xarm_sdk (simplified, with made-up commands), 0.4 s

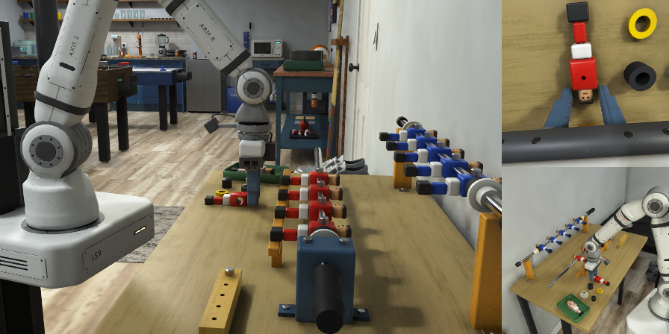R 435 136 21, 0 1 -100, -27 96 1, 34. Camera 815 -848 331, -36 91 -23, 93 37 0
arm.set_servo_cartesian([434.8, 136.1, 20.9, 179.6, 0.0, -164.4])
arm.set_gripper_position(263)

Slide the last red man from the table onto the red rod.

arm.set_servo_cartesian([435.0, 136.2, 16.2, 179.6, 0.0, -164.4])
arm.set_gripper_position(1)
